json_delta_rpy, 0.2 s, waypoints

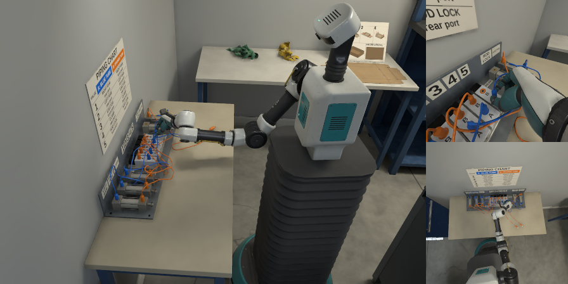R 644 -309 939, 61 2 -79, 16 -98 10, 3, tips 16 34 123, 16 58 125, 7 45 63, -10 43 56, -22 42 50. Base. Camera 467 962 1864, -6 -79 -61, -100 6 2

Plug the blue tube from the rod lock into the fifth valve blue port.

{"arm": {"position": {"x": 0.1, "y": 0.2, "z": -5.9}, "grip": 0.00, "thumb": {"thumb_x": 0.1, "thumb_y": 8.3, "thumb_z": -2.6}, "index": {"index_x": 1.5, "index_y": -9.9, "index_z": -3.3}, "middle": {"middle_x": 0.0, "middle_y": 0.1, "middle_z": 0.0}, "ring": {"ring_x": -0.1, "ring_y": 0.2, "ring_z": -0.1}, "little": {"little_x": 0.4, "little_y": 0.0, "little_z": -0.1}}, "base": {"forward": -0.1, "left": -0.1, "turn_left": 0.0}}
